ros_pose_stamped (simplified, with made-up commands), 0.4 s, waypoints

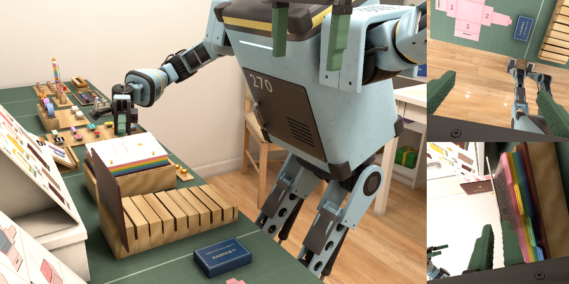R 459 -206 119, 32 93 -20, 0 -21 -98, 13. L 329 354 402, 0 0 -100, 0 -100 0, 110. Base. Camera 738 810 506, -45 -81 -38, -87 49 0
right_pose: {position: {x: 0.4585, y: -0.2055, z: 0.1195}, orientation: {x: -0.766, y: 0.102, z: -0.128, w: 0.621}}
right_gripper: {position: 0.0128}
left_pose: {position: {x: 0.3295, y: 0.3536, z: 0.4018}, orientation: {x: 1.000, y: 0.000, z: -0.002, w: 0.002}}
left_gripper: {position: 0.1100}
base: {forward: 0.0000, left: 0.0000, turn_left: 0.000}

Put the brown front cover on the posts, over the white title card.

right_pose: {position: {x: 0.4599, y: -0.2235, z: 0.1495}, orientation: {x: -0.766, y: 0.103, z: -0.127, w: 0.621}}
right_gripper: {position: 0.0168}
left_pose: {position: {x: 0.3289, y: 0.3533, z: 0.4030}, orientation: {x: 1.000, y: 0.000, z: 0.000, w: 0.000}}
base: {forward: 0.0001, left: 0.0002, turn_left: 0.000}
